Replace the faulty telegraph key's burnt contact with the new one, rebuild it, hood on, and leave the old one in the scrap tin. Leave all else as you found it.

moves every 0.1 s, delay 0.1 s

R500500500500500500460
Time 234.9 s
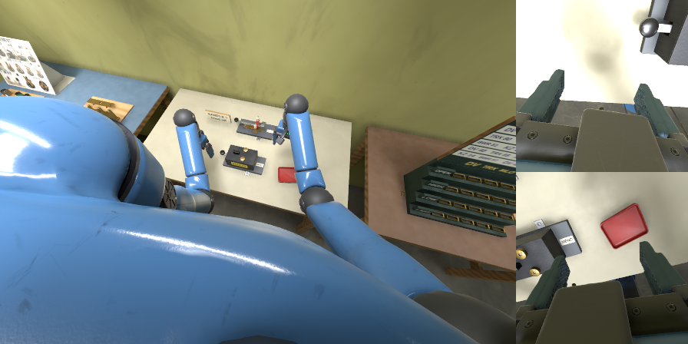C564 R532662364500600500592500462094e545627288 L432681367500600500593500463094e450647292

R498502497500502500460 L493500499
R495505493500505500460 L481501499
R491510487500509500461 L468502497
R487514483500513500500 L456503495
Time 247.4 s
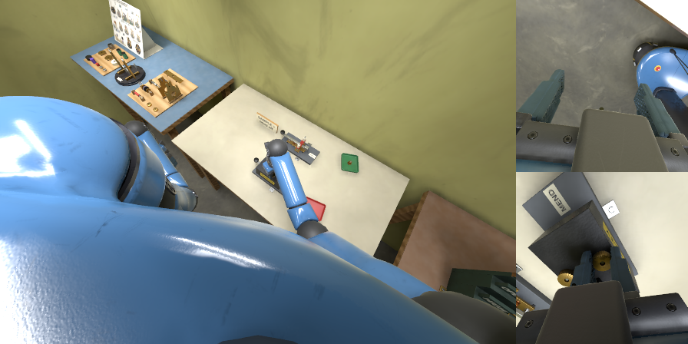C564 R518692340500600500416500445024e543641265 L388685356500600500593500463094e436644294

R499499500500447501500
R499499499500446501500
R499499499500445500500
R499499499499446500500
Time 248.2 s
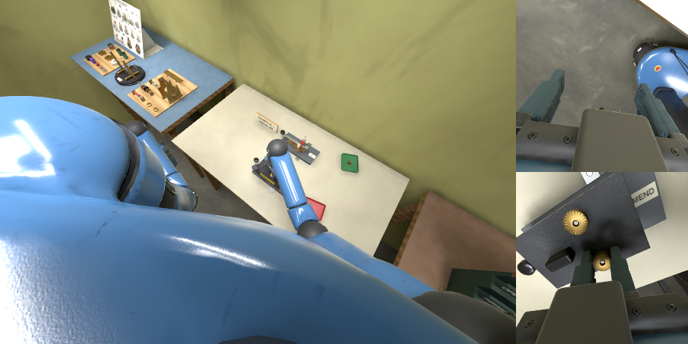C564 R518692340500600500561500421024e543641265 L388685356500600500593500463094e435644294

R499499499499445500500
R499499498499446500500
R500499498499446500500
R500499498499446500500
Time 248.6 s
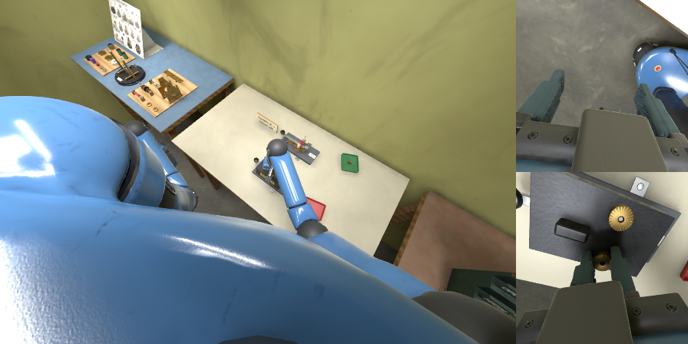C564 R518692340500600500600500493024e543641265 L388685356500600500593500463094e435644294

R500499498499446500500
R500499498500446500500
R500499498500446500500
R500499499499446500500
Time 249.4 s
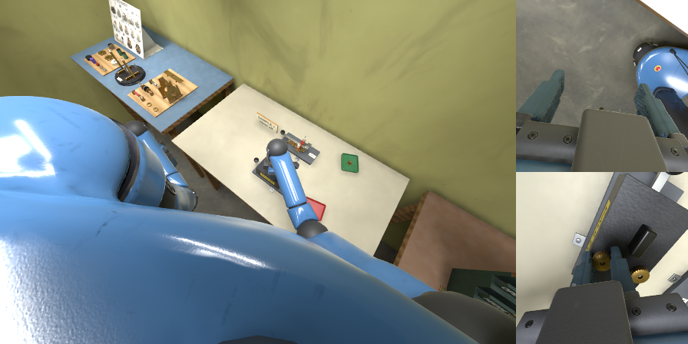C564 R518691340500600500497500600024e543641265 L388685356500600500593500463094e436644294

R500499499500446500500
R500499499500446500500
R500499499500446500500
R500499499500446500500
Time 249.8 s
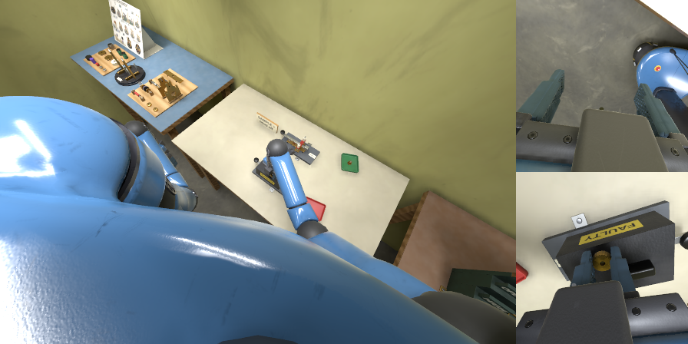C564 R518691340500600500424500565024e543641265 L388685356500600500593500463094e435644294

R500499500500446500500
R500499500500450500510
R500499500500469500500
R500499500500489500500
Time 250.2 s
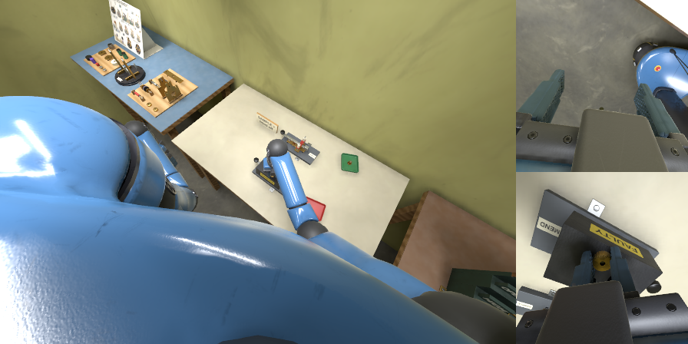C564 R518691340500600500400500495024e543642265 L388685356500600500593500463094e435644294

hold
hold
hold
R500500499500523500500
R500500499500547500500
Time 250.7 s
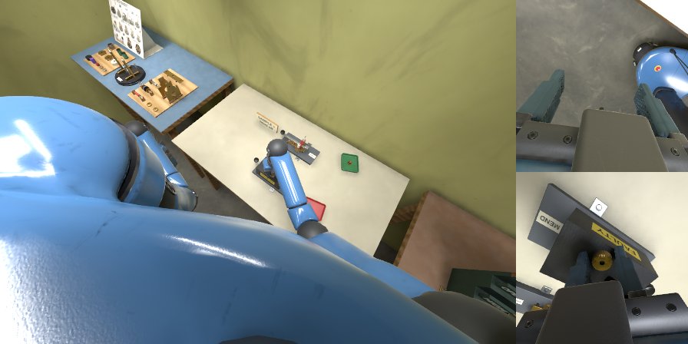C564 R518691340500600500400500491034e543642265 L388685356500600500593500463094e436644294

R500500500500554500500
R500500500500554500500
R500499500500554500500
R500499500500554500500
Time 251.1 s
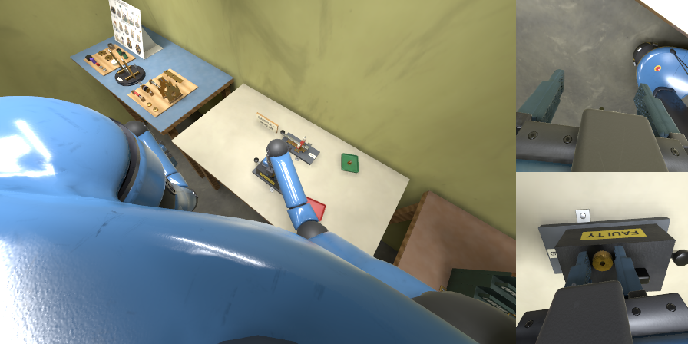C564 R518691340500600500422500563034e543642265 L388685356500600500593500463094e436644294

R500500500500554500500
R500500500500554500500
R500500500500554500500
R500500500500554500500
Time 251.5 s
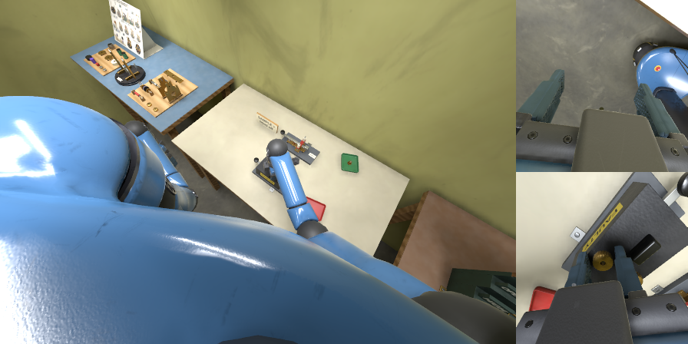C564 R518691340500600500494500600034e543641265 L388685356500600500593500463094e436644294

R500500499500554500500
R500499499500554500500
R500499500500554500500
R500500500501554500500
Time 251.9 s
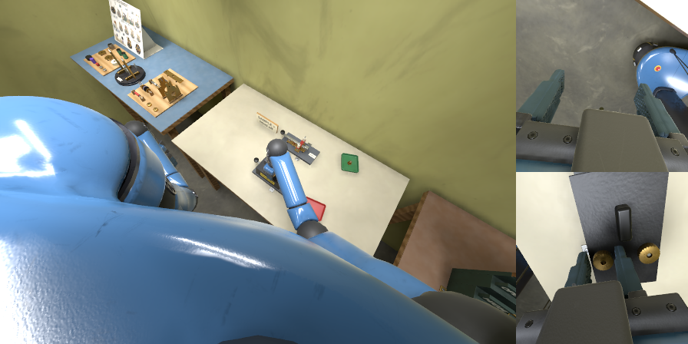C564 R518691340500600500570500571034e543641265 L388685356500600500593500463094e436644294

R501500500501554500500
R500500500500554500500
R500499500500554501500
R500500500500554501500
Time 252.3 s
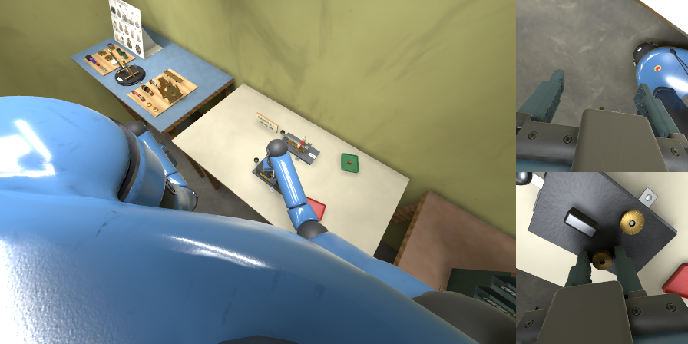C564 R518691340501600500600499496034e543641265 L388685356500600500593500463094e436644294

R500500500500554500500
R500499500500554500500
R500500499500554500500
R500500499500554500500
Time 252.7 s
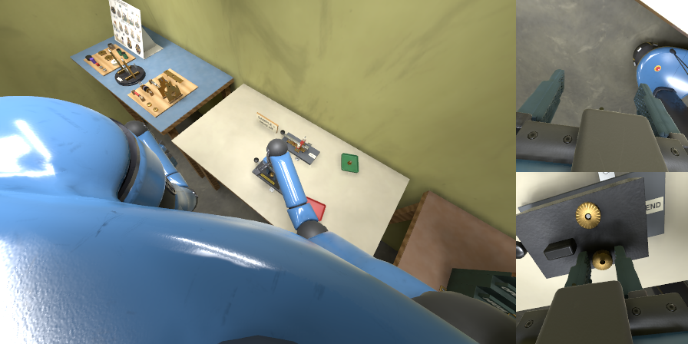C564 R518691340500600500564500423034e543641265 L388685356500600500593500463094e436644294

R500500500500554500500
R500499500500554500500
R500499500500554500500
R500500500500554500500
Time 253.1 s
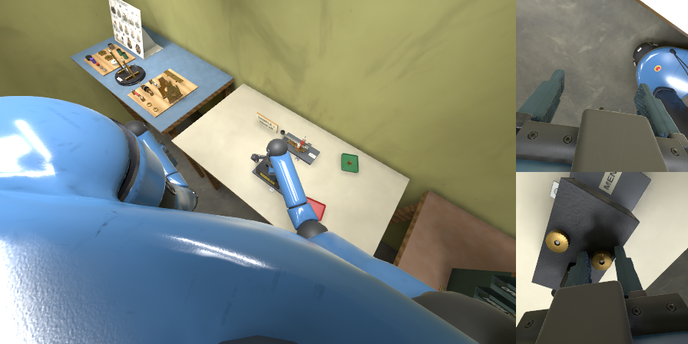C564 R518691340500600500487500401034e543641265 L388685356500600500593500463094e436644294

R500500500500554500500
R500500500501550500500
R500500500501531500500
R500500499500511500500
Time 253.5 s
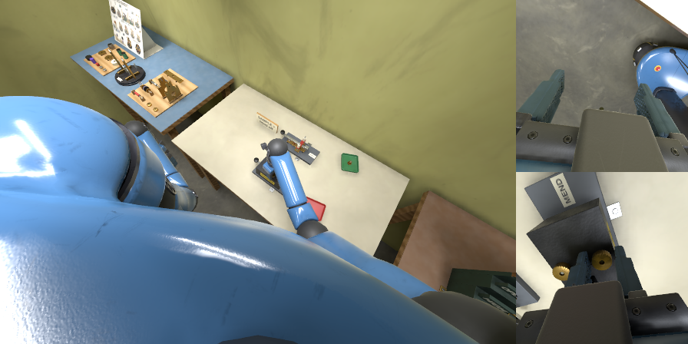C564 R518691340500600500419500441034e543641265 L388685356500600500593500463094e436644294

hold
R500499500500500500466
hold
hold
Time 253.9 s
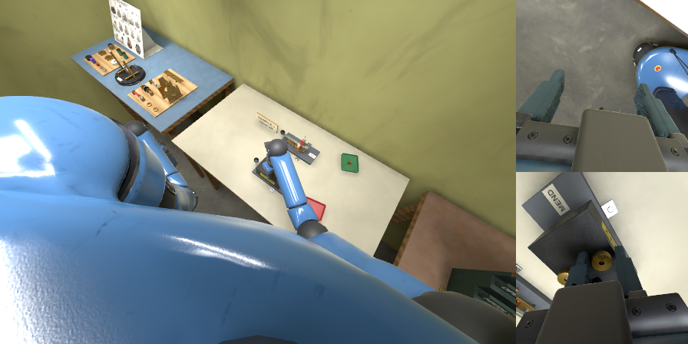C564 R518691340500600500413500450034e543641265 L388685356500600500593500463094e436644294

hold
R500500499
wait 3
R500500499500476500500
R500500499500453500500
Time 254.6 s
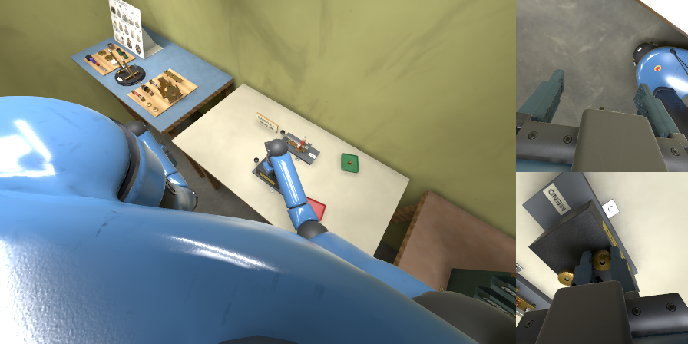C564 R518691340500600500414500450024e543641265 L388685356500600500593500463094e436644294

R500500499500446500500
R500500499500446500500
R500500499500446500500
R500500499500446500500
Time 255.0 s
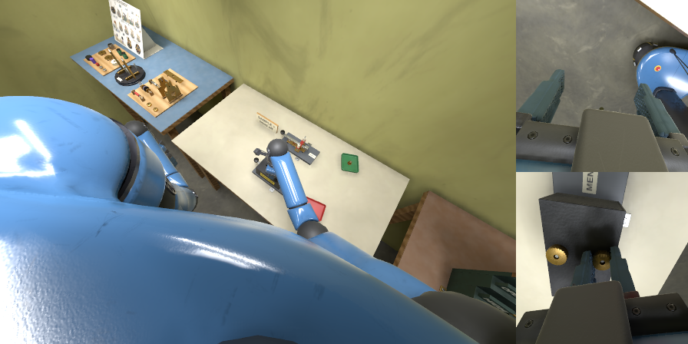C564 R518691340500600500473500404024e543642264 L388685356500600500593500463094e436644294

R500500499500446499500
R500500499500446499500
R500500499500446500500
R500500499499446500500
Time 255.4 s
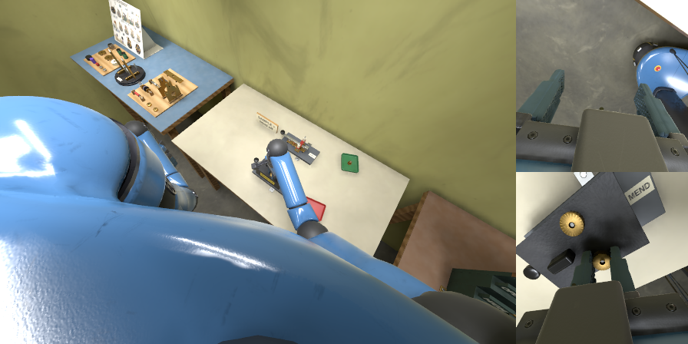C564 R518691340500600501553500415024e543642264 L388685356500600500593500463094e436644294

R500500499499446500500
R500500499499446500500
R500500499500446500500
R500500499500446500500
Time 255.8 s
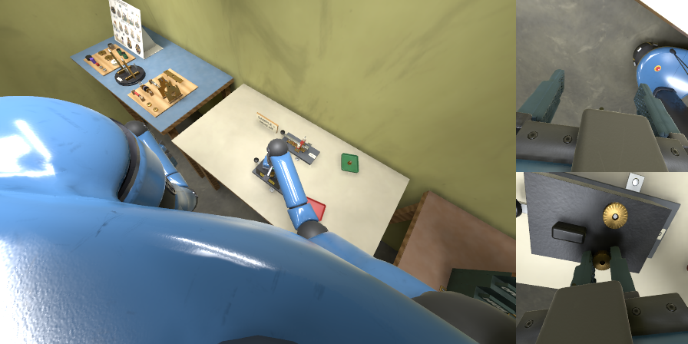C564 R518691340500600500598500483024e543641265 L388685356500600500593500463094e436644294

R500500499500445499500
R500500499500445499500
R500500499500446500500
R500500499500446500500
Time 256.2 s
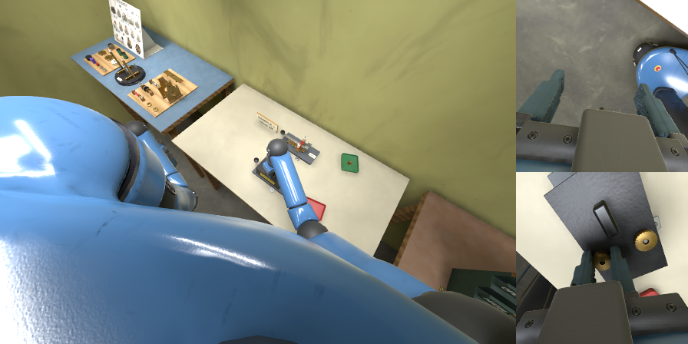C564 R518691340500600500579500562024e543641265 L388685356500600500593500463094e436644294

R500500499500446500500
R500500499500446499500
R500500499500446499500
R500500499500446500500
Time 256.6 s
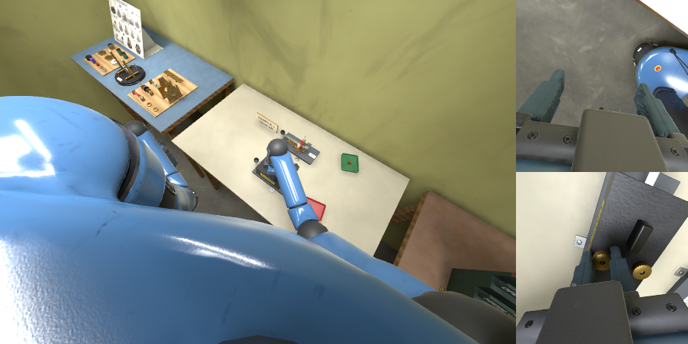C564 R518691340500600500507500600024e543641265 L388685356500600500593500463094e436644294

R500500499500446500500
R500500499500446500500
R500500499499445500500
R500499499500446500500
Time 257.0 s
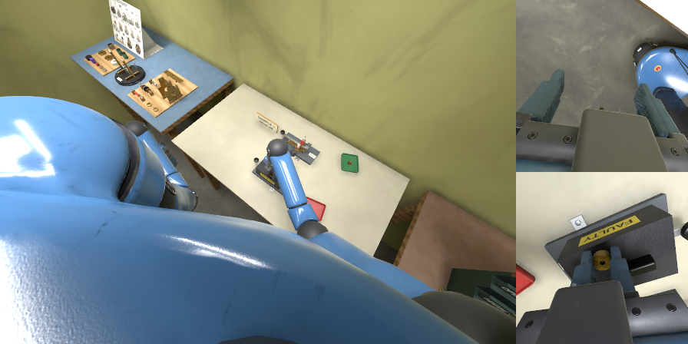C564 R518691340500600500431500573024e543642265 L388685356500600500593500463094e436644294

R500499499500446500500
R500499499500449500510
R500500499500469500500
R500500499500490500500
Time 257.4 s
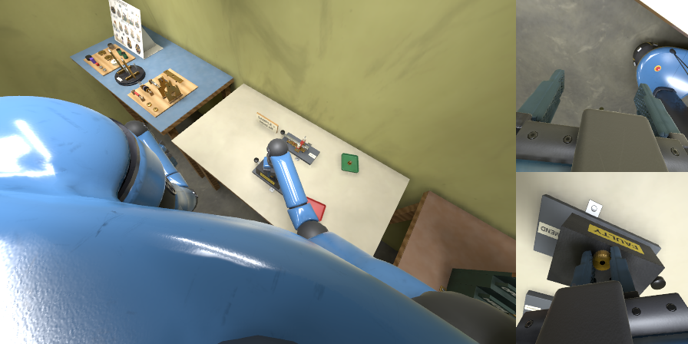C564 R518691340500600500400500500023e543642264 L388685356500600500593500463094e436644294

R500499500
R500499501500500500500
hold
hold
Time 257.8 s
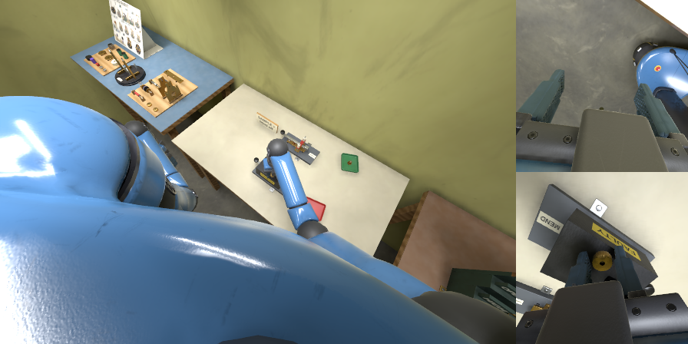C564 R518691340500600500400500490034e543641265 L388685356500600500593500463094e436644294

hold
R500499499500523500500
R500499499500546500500
R500500500500554500500
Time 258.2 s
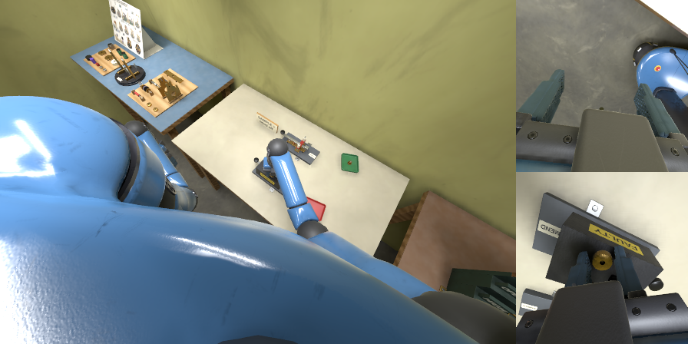C564 R518691340500600500401500515034e543641265 L388685356500600500593500463094e436644294

R500500500500554500500
R500500500500554500500
R500500500500554500500
R500500500500554500500
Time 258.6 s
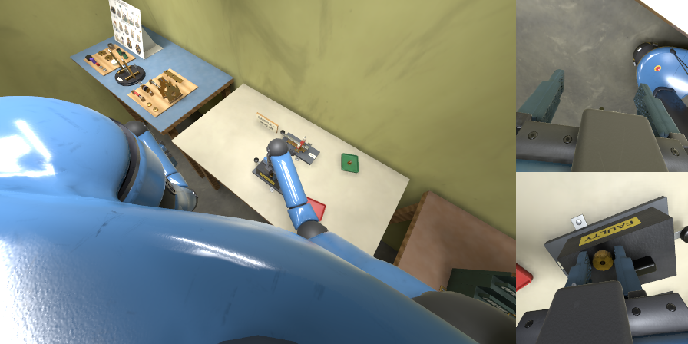C564 R518691340500600500445500583034e543641265 L388685356500600500593500463094e436644294

R500500500500554500500
R500499499500554500500
R500499500500554500500
R500500500500554500500
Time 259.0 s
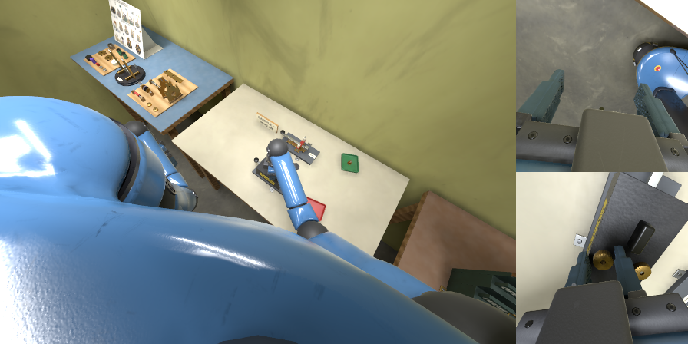C564 R518691340500600500514500599034e543642265 L388685356500600500593500463094e436644294

R500500500500555500500
R500500500500554500500
R500500500500554500500
R500499500500554501500
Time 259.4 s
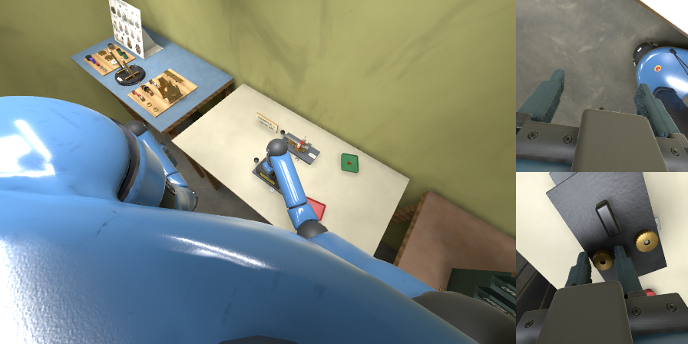C564 R518691340500600500588500547034e543641265 L388685356500600500593500463094e436644294

R500499499500554501500
R500500499500554500500
R500500500500554500500
R500500500500555500500
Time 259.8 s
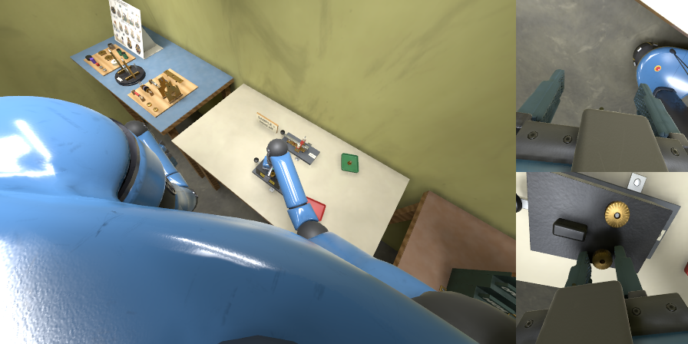C564 R518691340500600500594500466034e543642265 L388685356500600500593500463094e436644294

R500500500500555500500
R500500500500554500500
R500499500500554500500
R500499500500554500500
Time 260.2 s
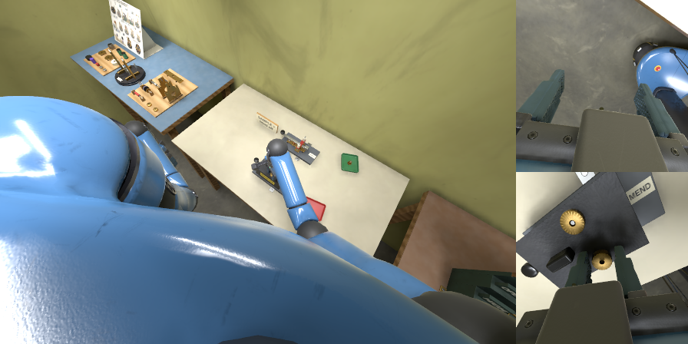C564 R518691340500600500537500407034e543641265 L388685356500600500593500463094e436644294

R500500500500554500500
R501500499500554500500
R501500500500554500500
R500500500500554500500
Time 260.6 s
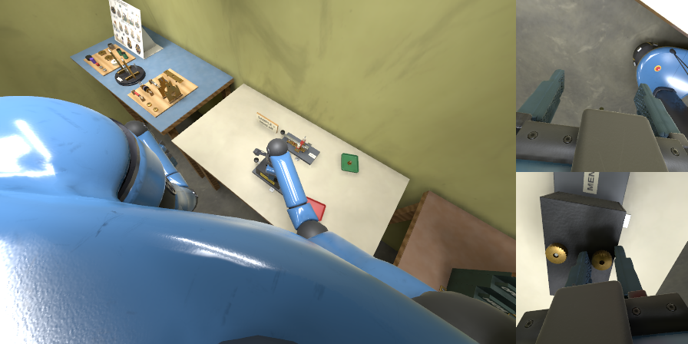C564 R518691340500600500456500410034e543641265 L388685356500600500593500463094e436644294

R500499500501550500500
R500500499500531500500
R500500499500510500500
hold
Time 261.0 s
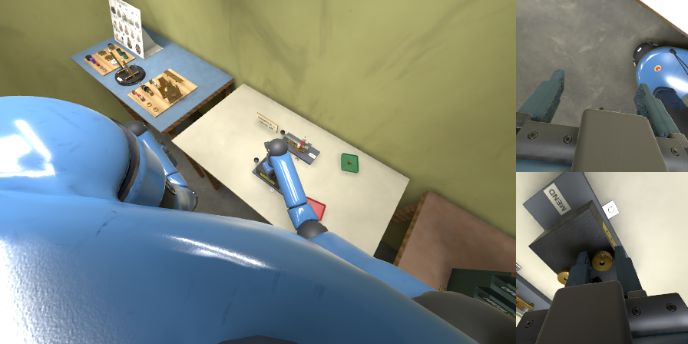C564 R518691340500600500414500449034e543641265 L388685356500600500593500463094e436644294

R500500500500500500467
hold
hold
hold
hold
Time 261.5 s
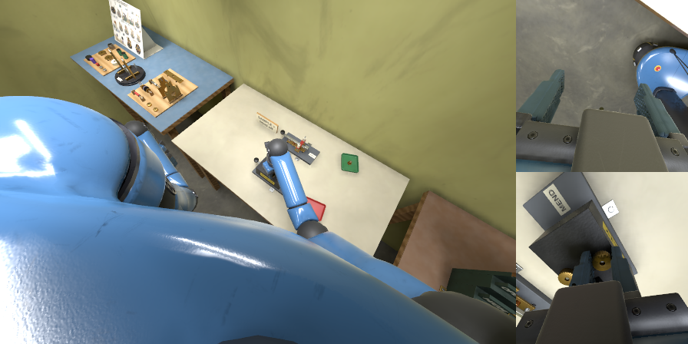C564 R518691340500600500414500450024e543641265 L388685356500600500593500463094e436644294

hold
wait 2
R499499500500476500500
R499499500500453500500
R499499500500447500500
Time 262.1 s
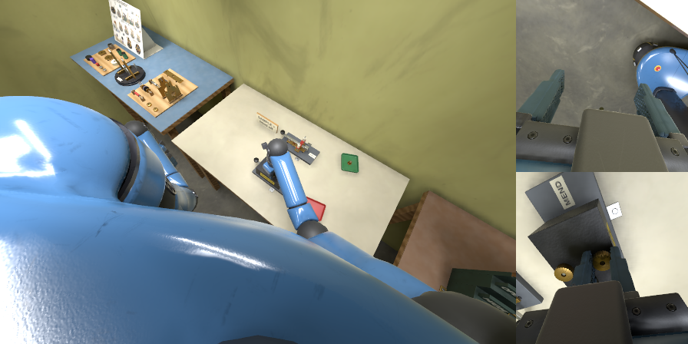C564 R518691340500600500429500430023e543641265 L388685356500600500593500463094e435644294

R499499500500446500500
R499499499500446500500
R499499499500446500500
R499499499500445500500
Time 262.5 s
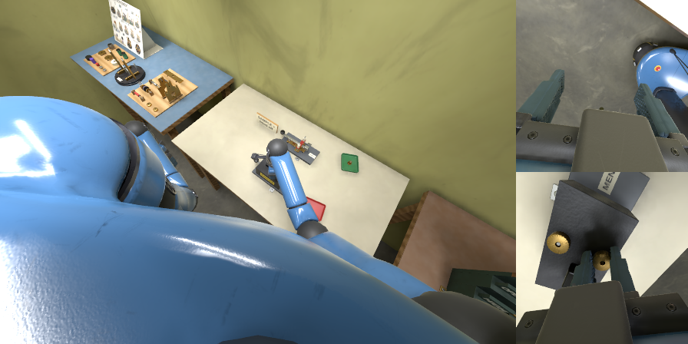C564 R518691340500600500504500400023e543641265 L388685356500600500593500463094e435644294

R500499499500446500500
R500499499500446500500
R500499499500446500500
R500499499499446500500
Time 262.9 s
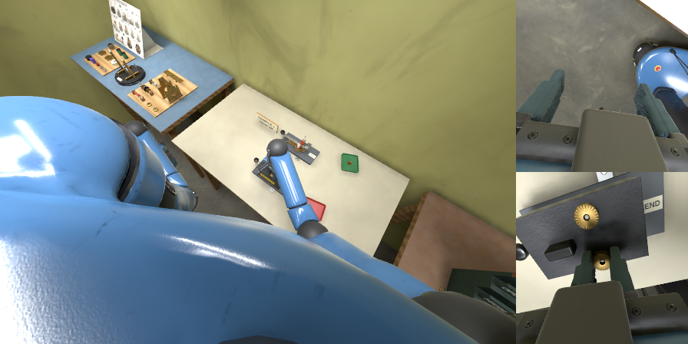C564 R518691340500600501577500436023e543642264 L388685356500600500593500463094e435644294

R500499499500446500500
R500499499500446500500
R500499499500446500500
R500499499500445500500
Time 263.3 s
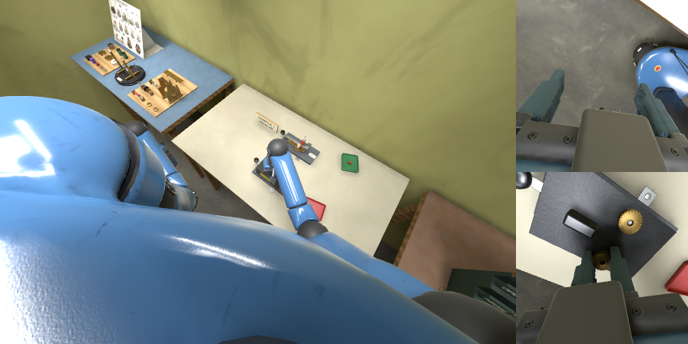C564 R518691340500600500599500513023e543642264 L388685356500600500593500463094e436644294

R500499499500445499500
R500499499500446500500
R500499499500446500500
R500499499500446499500
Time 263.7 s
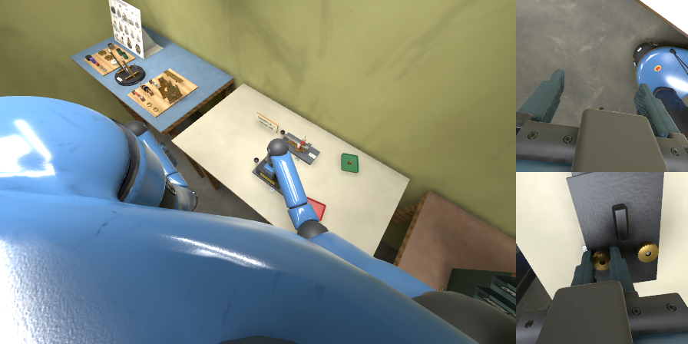C564 R518691340499600500556500583023e543641265 L388685356500600500593500463094e436644294

R500499499500446499500
R500499499500446500500
R500499499500446500500
R500499499500446500500
